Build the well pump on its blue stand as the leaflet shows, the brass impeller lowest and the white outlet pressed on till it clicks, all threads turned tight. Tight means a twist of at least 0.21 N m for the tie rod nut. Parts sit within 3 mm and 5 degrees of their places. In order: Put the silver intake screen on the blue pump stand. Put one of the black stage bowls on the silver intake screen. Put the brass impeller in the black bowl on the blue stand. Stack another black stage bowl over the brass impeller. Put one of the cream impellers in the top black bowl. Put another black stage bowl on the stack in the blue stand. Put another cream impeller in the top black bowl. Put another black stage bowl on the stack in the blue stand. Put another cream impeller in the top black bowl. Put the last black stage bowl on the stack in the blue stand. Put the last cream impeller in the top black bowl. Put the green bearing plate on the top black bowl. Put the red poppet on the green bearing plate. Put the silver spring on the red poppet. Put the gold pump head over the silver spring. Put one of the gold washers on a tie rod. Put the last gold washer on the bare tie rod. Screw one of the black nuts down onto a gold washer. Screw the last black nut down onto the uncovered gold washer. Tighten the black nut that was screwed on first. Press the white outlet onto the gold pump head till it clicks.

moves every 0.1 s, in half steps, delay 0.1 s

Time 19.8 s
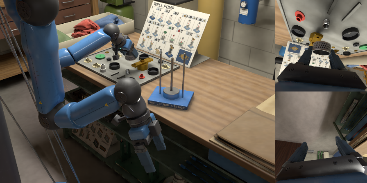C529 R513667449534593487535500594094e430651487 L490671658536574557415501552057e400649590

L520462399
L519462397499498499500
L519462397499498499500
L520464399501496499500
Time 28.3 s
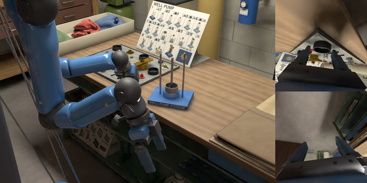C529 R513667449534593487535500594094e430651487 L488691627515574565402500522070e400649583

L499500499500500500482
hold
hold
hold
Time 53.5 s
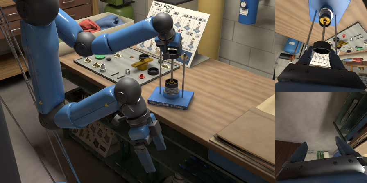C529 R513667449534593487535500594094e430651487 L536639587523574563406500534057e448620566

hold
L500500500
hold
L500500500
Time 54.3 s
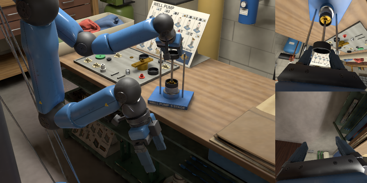C529 R513667449534593487535500594094e430651487 L536640589523574563406500534057e448620567

L500544500
L500560500
L500574500
L500580500
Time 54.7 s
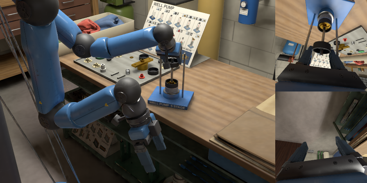C529 R513667449534593487535500594094e430651487 L536654589523574563406500534057e446623568

L499576499
L499564499
L500544500
L500526500499500501510
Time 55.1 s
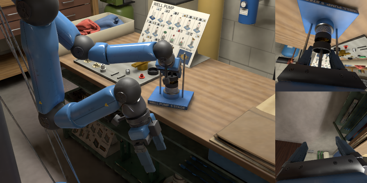C529 R513667449534593487535500594094e430651487 L536668589523574563406500534057e444624568

L500510500499500501506
hold
hold
hold
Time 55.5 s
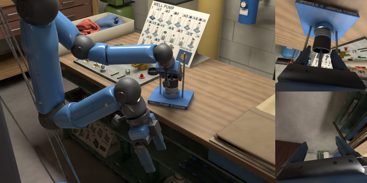C529 R512667449534593487535500594094e430651487 L536669589522574563406500534066e445624568

hold
hold
hold
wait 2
L496490490
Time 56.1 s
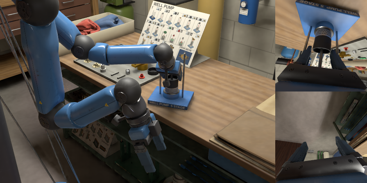C529 R513667449534593487535500594094e430651487 L536669589522574563406500534063e445624568

L492478480
L488460467
L483448458501500499467
L474456464
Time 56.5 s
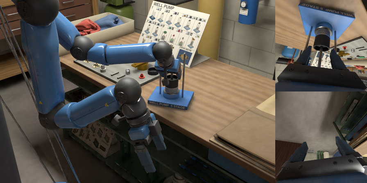C529 R513667449534593487535500594094e430651487 L534663583523574563406500534063e443625565

L461472479500498500500
L438490498501496499500
L416500513501494499500
L404508527501492499500
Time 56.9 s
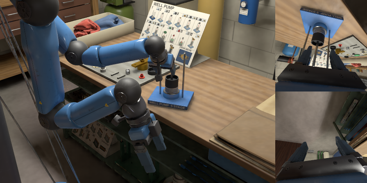C529 R513667449534593488535500594094e430651487 L526658580523574563406501533053e437630565

L404510541503488497500
L409514555501486499500
L417514567500486500500
L426514579501484501500
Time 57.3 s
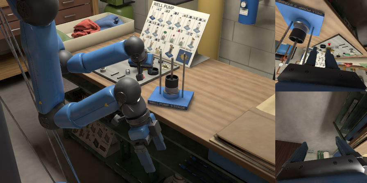C529 R512667449534593488535500594094e430651487 L505660588519573565403502526030e421641570

L437514584501482501500
L439512587501480501500
L439512587501480501500
L442512587500482500500
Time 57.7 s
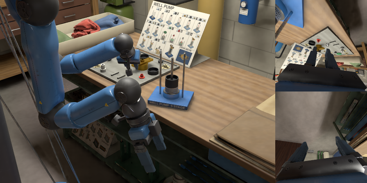C529 R513667449534593487535500594094e430651487 L489663608509573568401502511030e408647578

L442512587500482500500
L441512586500482500500
L439512587500482503500
L441512586500482503500
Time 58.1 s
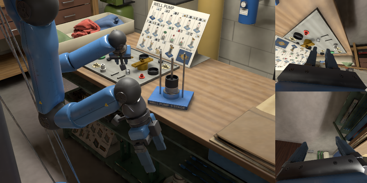C529 R513667449534593488535500594094e430651487 L476666627500574568400501498030e400649583

L444514586500482500500
L442514587500482500500
L442512587500482500500
L444512586500482500500
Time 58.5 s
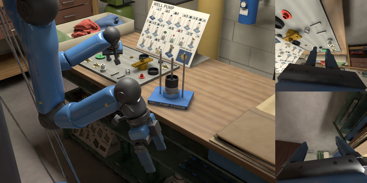C529 R513667449534593488535500594094e430651487 L465669644491574567401501486030e397650585

L444514586500484500500
L442514587501484501500
L444516586501486501500
L447522581500488500500
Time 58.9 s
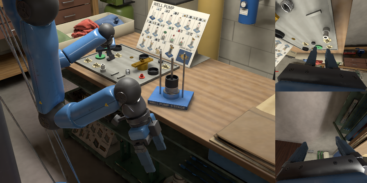C529 R513667449534593488535500594094e430651487 L452672664482574565404500473030e395650589

L450526569500490500500
L465526547500494500500
L481522526
L493510510
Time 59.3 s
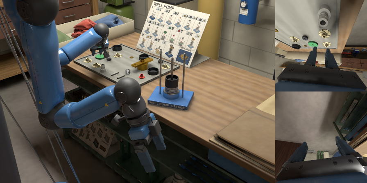C529 R512667449534593487535500594094e430651487 L441678679477575563406500466030e394650592

L499502501
hold
hold
L500512500
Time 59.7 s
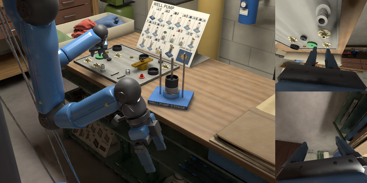C529 R513667449534593487535500594094e430651487 L440679680477574563406500466030e394650592

L499526499
L497542497
L499550499
L499544499
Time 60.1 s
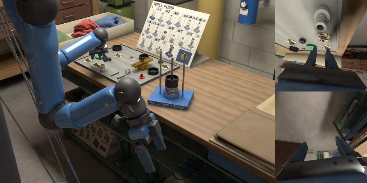C529 R513667449534593487535500594094e430651487 L440684679477574563406500466030e393650591

L499530499
L499514499
hold
hold
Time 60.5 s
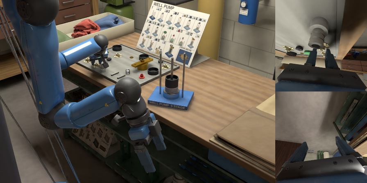C529 R513667449534593487535500594094e430651487 L440691679477574563406500466030e392650590

L500500500500500500483
hold
hold
hold
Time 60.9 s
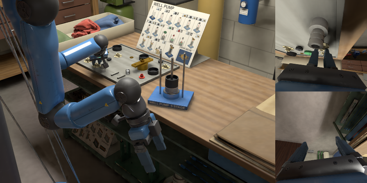C529 R513667449534593487535500594094e430651487 L440691679477574563406500466017e392650590

hold
hold
hold
hold
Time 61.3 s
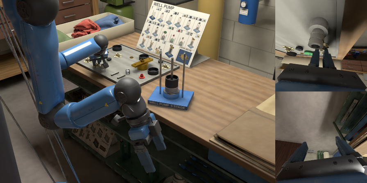C529 R513667449534593487535500594094e430651487 L440691679477574563406500466016e392650590

L500484500
L501466499
L509450489500502500500
L518442475500504500500
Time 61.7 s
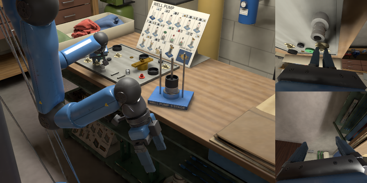C529 R513667449534593487535500594094e430651487 L441685678478574563406500467016e393650590

L534442451500508500500
L549448429501512501500
L558456418501514501500
L560460415500514500500
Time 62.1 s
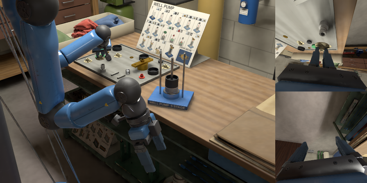C529 R513667449534593487535500594094e430651487 L450673664483574565403500475016e393650588

L560464415500516500500
L562468414500516500500
L563470413501516499500
L563470413501516499500
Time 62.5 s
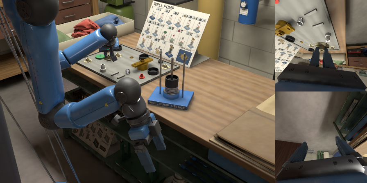C529 R513667449534593487535500594094e430651487 L462666648490574567401500485016e395650586

L565470414501518499500
L565472414501518499500
L565474414501520499500
L568472414501520499500
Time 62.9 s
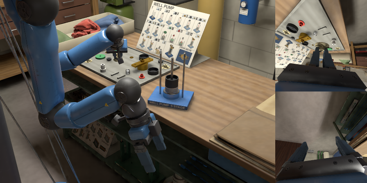C529 R513667449534593487535500594094e430651487 L476660629500572569400501498016e402649583

L568472414500520497500
L566474416500520497500
L563474416503520497500
L563472413503520497500
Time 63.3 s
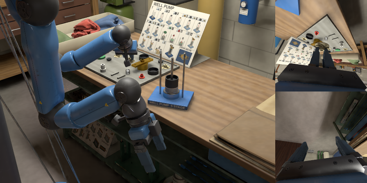C529 R513667449534593487535500594094e430651487 L492653608513571569401503515016e413645577

L563472413500520497500
L566470416499518499500
L572468424499516501500
L578466432499514501500
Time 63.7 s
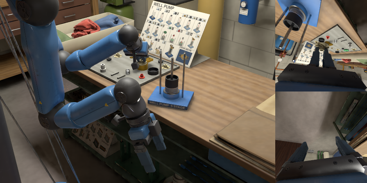C529 R512667449534593487535500594094e430651487 L505648591522571567404504527016e421641571

L586464446497510503500
L592462460496506504500
L587466478494504505500
L576474497496504504500
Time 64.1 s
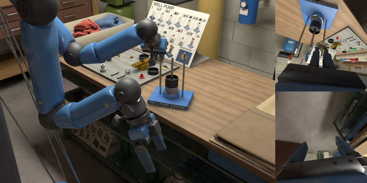C529 R513667449534593487535500594094e430651487 L526639580523573564406501533016e442626563

L557488523497502503500
L536502543
L518510546
L510508537
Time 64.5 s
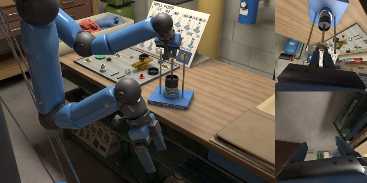C529 R513667449534593487535500594094e430651487 L535638586522574563406500534016e448620565

L505504520
L501502507
hold
hold
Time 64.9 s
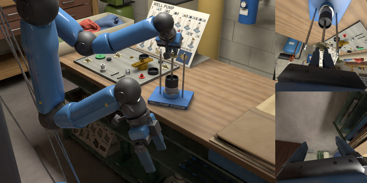C529 R513667449534593487535500594094e430651487 L536639589523574563406500534016e448620568

L500502500
L500508500
L499516499
L499526499
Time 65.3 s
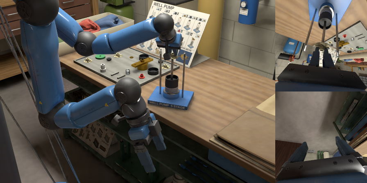C529 R513667449534593487535500594094e430651487 L536641589523574563406500534016e448621568

L500542500
L500556500
L499572501
L500580500
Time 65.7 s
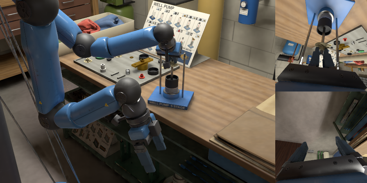C529 R513667449534593487535500594094e430651487 L536651589523574563406500534016e446622568

L500574500
L500560500
L500542500
L500526500500500500510
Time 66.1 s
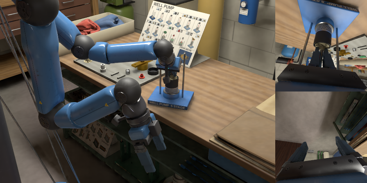C529 R513667449534593487535500594094e430651487 L536666589522574563406500534016e445624568

L500512500500500500508
hold
hold
hold
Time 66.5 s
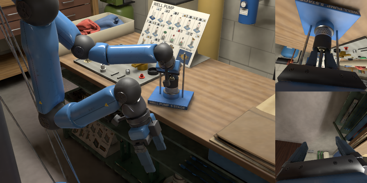C529 R513667449534593487535500594094e430651487 L536669589522574563406500534026e445624568

hold
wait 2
L496488490
L492476480
L487464468
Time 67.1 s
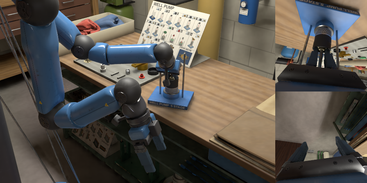C529 R513667449534593487535500594094e430651487 L536668589522574563406500534024e445624568

L480456464500500500540
L463466472500502497540
L444486487502504496540
L422504505502504496538
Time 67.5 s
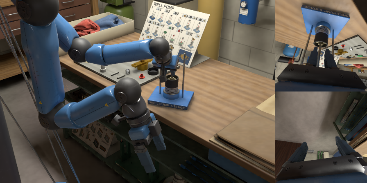C529 R513667449534593488535500594094e430651487 L529660581524574563406501535040e437630566

L406514517503504494500
L404520530503504494500
L412520544503502494500
L439518563
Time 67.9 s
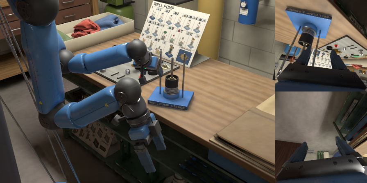C529 R513667449534593487535500594094e430651487 L513662585529572563408504538064e421641569

L467518581501496499500
L493520595500492500500
L508520602499490501500
L520516602497490503500
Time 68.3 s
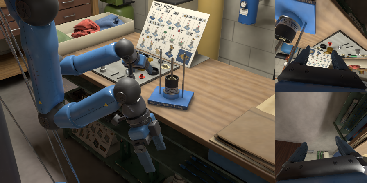C529 R512667449534593488535500594094e430651487 L504667604528571564407505535071e412646578

L524516601498488504500
L527518601498486504500
L528516600500486503500
L531516600500486503500
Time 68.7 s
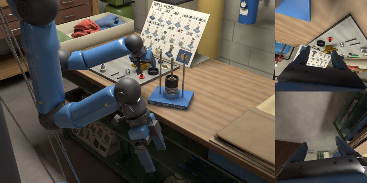C529 R512667449534593487535500594094e430651487 L509670624521573565404504527071e418643583

L533516599498486504500
L531520591498486504500
L529522583500488503500
L517522558499492501500
